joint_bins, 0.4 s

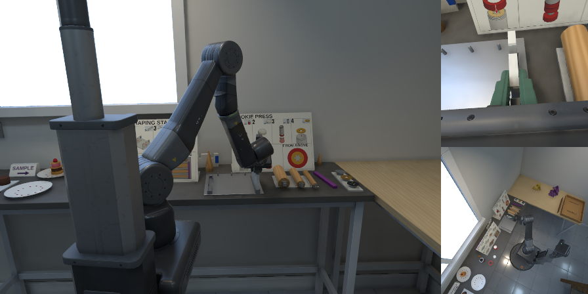R joints 45 47 107 -74 -40 -149, 540 -306 80, 78 10 -62, 12 -99 0, 12. Torso joints 480. Base. Camera -648 -303 496, 96 12 -26, 12 -99 -2

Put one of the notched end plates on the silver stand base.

128 131 128 131 128 124 60 128 128 128 128
